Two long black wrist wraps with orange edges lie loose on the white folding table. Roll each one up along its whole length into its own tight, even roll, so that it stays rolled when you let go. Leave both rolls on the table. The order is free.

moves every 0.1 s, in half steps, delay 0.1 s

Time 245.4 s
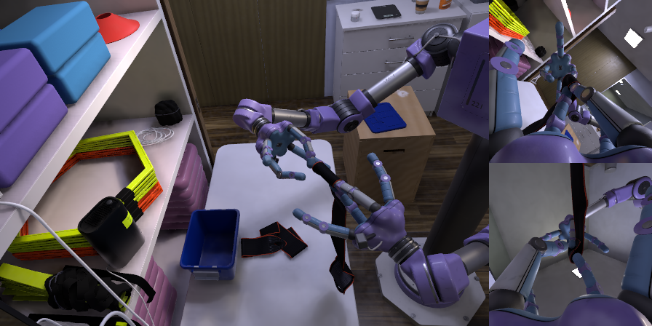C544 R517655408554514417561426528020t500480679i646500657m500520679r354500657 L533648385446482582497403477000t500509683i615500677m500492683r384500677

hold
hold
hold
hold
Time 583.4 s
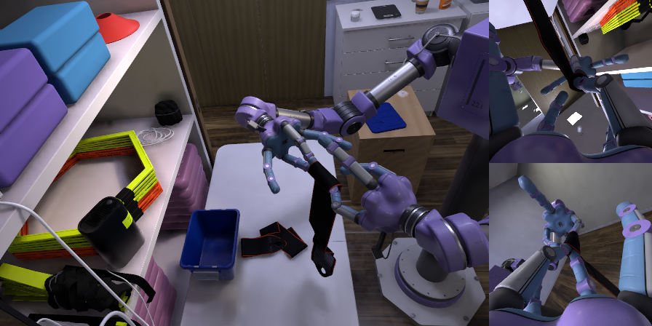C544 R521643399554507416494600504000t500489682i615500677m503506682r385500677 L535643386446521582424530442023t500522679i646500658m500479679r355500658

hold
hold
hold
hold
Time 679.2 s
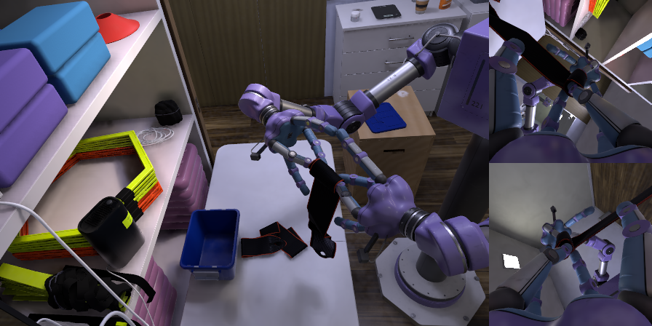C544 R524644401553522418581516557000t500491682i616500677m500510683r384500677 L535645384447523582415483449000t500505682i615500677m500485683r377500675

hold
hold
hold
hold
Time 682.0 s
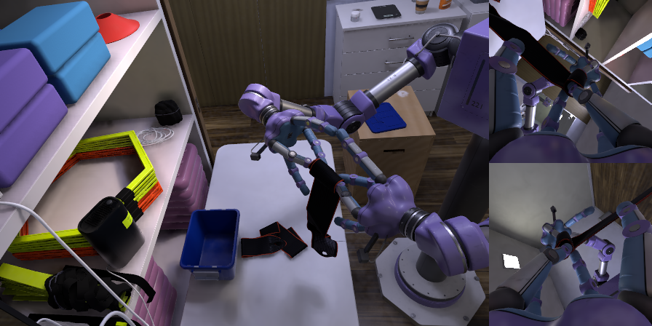C544 R524644401553522418581516557000t500491682i616500677m500510683r384500677 L535645384447523582415483449000t500505682i615500677m500485683r377500675

hold
hold
hold
hold
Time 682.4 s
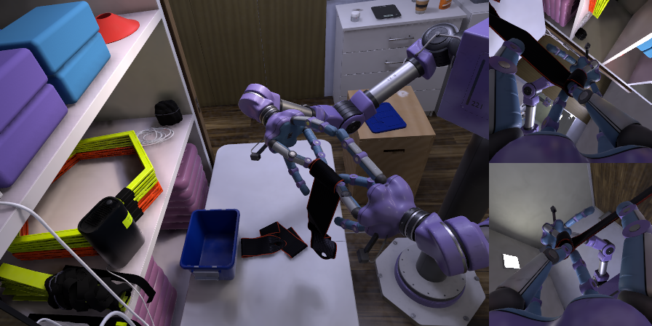C544 R524644401553522418581516557000t500491682i616500677m500510683r384500677 L535645384447523582415483449000t500505682i615500677m500485683r377500675

hold
hold
hold
hold
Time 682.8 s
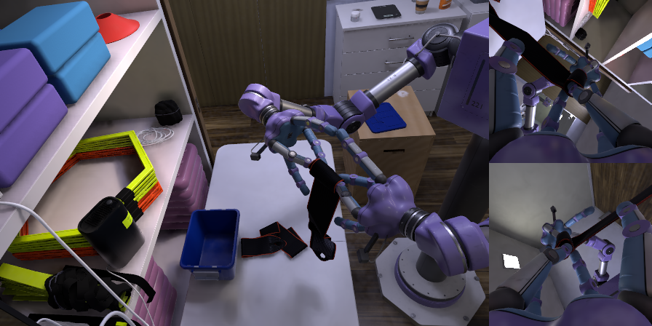C544 R524644401553522418581516557000t500491682i616500677m500510683r384500677 L535645384447523582415483449000t500505682i615500677m500485683r377500675

hold
hold
hold
hold
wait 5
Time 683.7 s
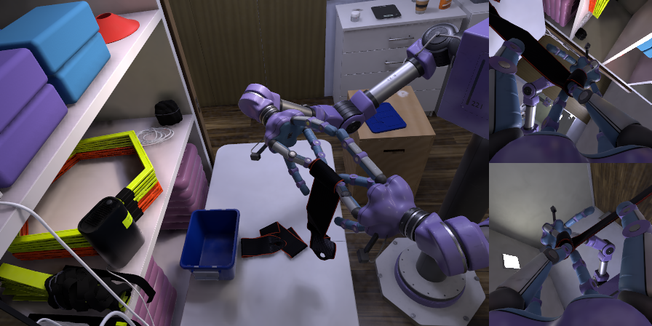C544 R524644401553522418581516557000t500491682i616500677m500510683r384500677 L535645384447523582415483449000t500505682i615500677m500485683r377500675

hold
hold
hold
hold
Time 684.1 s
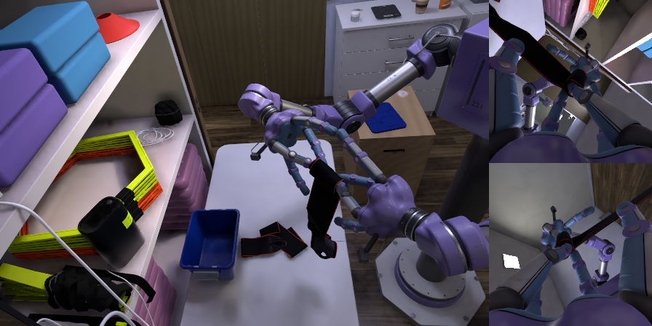C544 R524644401553522418581516557000t500491682i616500677m500510683r384500677 L535645384447523582415483449000t500505682i615500677m500485683r377500675

hold
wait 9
R498498498513504481500 L494498500513494481500
R496496498527510460500 L490494499527488460500
R498492498537516441500 L492490499540484443500
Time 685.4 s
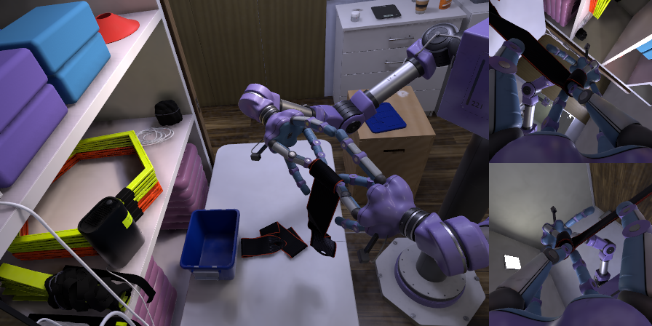C544 R524644401553522418582510556000t500491682i616500677m500510683r384500677 L535644384447523581416489448000t500505682i615500677m500485683r377500675

R500488498546520428500 L496488498547480430500
R498488496550520416500 L496490498558480421500
R494490494547520404500 L496492496570480420500
R490492495547520404500 L494496494570480420500
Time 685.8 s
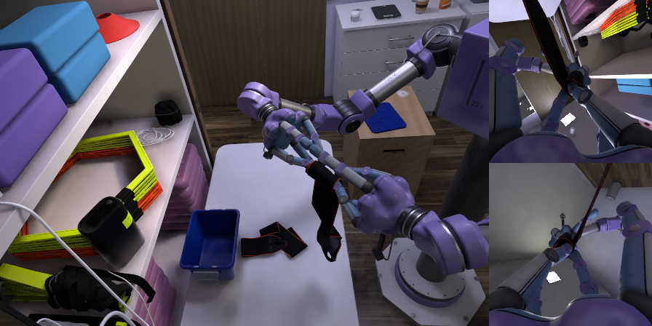C544 R523642400553521418579452539000t500491682i616500677m501511683r384500677 L533642384447521582432547444000t500505682i615500677m501485683r377500675

R490494495549518410500 L494494494564482419500
R489494493551514414500 L492494495558486417500
R489498491554514416500 L490498495556486417500
R489500493554514418500 L490500495556486417500
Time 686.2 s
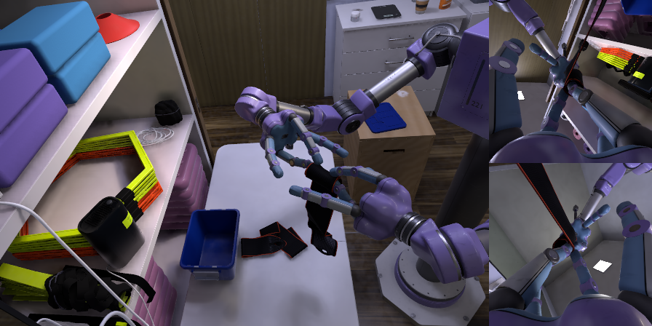C544 R521640399554514417530405504000t500492682i616500677m501511683r384500677 L532641383446514583484595473000t500505682i615500677m501485683r377500675

R489500493554514418500 L492502495556486417500
R489504493556514417500 L491502493554486418500
R491506493556514423500 L492504495548484418500
R494504494559516429500 L494502496542484418500
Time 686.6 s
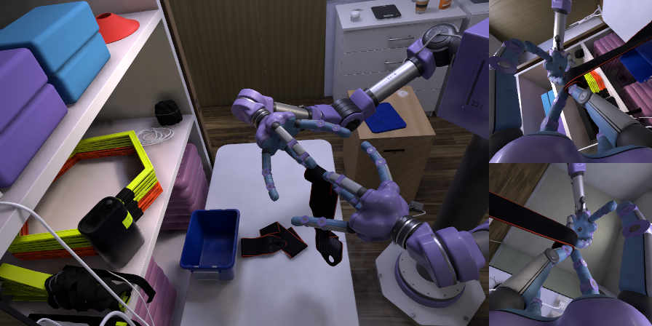C544 R519641398554514417469411465000t500492682i616500677m502511683r384500677 L530641381446514583544589513000t500505682i615500677m502485683r377500675

R494506496559516431500 L494504498540484419500
R494508496558518427500 L494508496544482418500
R494512498556520425500 L496510496546480418500
R498512500554522424500 L500510498550478420500
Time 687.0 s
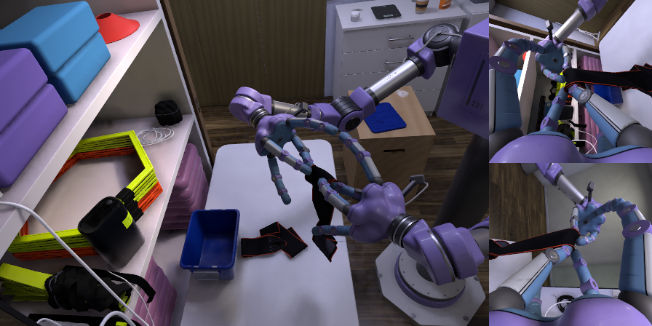C544 R517643397553521418428460443000t500492682i616500677m502511683r384500677 L528643381447521582581540542000t500505682i615500677m503486683r377500675

R500512500552522420500 L502510500552478422500
R500514502552522418500 L502512500556478421500
R502514504550520416500 L502512500558478421500
R504514506547520410500 L506512502562480421500
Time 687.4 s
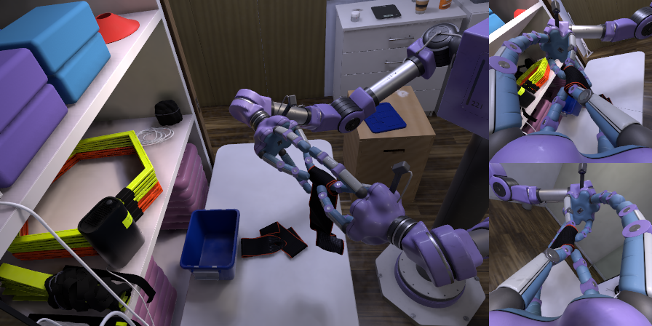C544 R517645397553522418416529454000t500492682i616500677m502511683r384500677 L528645380446522582577472558000t500505682i615500677m503486683r377500675

R506514506545518406500 L508512503568482420500
R509512507545516410500 L508510505566482423500
R511508507548514416500 L508506505558484423500
R511502507546512426500 L508502505548488428500
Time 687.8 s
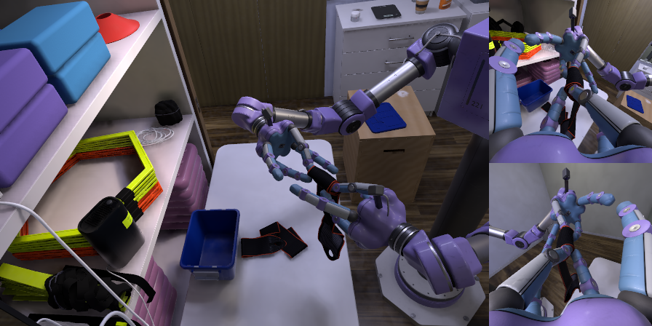C544 R518648398554514417453587484000t500492682i616500677m503511683r384500677 L530647381446515583534414538000t500505682i615500677m504486683r377500675

R508502505539510439500 L506502506539492441500
R506500504529508458500 L504502504529494458500
R502500502514504479500 L502500502514496479500
R500500500504500494500 L500498500504498494500
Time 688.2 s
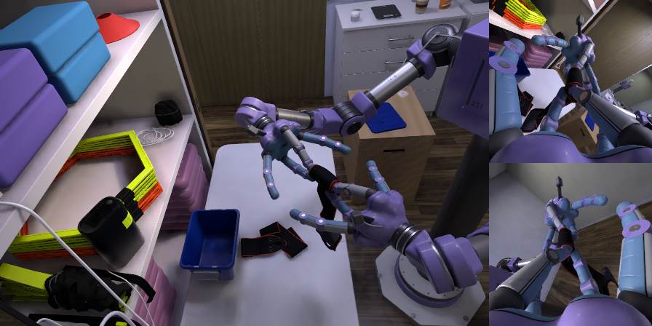C544 R520648399554514417496599513000t500492682i616500677m503511683r384500677 L531648382446514583490401510000t500505682i615500677m504486683r377500675

R500500500
L500498500500500500500
R500500500500500500500
L500500500
